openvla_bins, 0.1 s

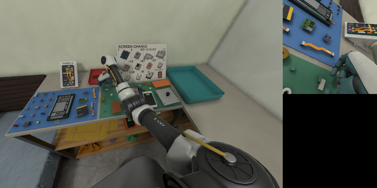R -264 -50 709, -7 68 73, -100 -3 -7, 15, tips 17 26 107, 17 68 108, 6 43 74, -10 40 66, -21 39 60. Base. Head -32 40. Camera 522, 7 -68 -73

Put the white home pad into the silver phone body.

128 130 129 128 128 128 39 128 128 128 128 128 128 128 128 128 128 128 128 128 128 128 128 128 128 128 128
